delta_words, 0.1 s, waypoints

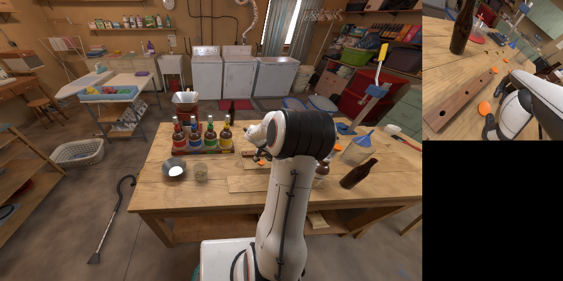R 336 697 598, -1 100 0, 96 1 29, 30, tips 22 31 156, 23 102 158, 9 62 105, -14 57 94, -30 55 85. Base. Camera 748, 0 66 75, 100 0 0

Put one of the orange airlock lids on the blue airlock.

R down 10 away 1 tipaway 1 ccw 1 tipright 1 close 1t500500500i500500500m500500499r500500500l500501500 B500500500
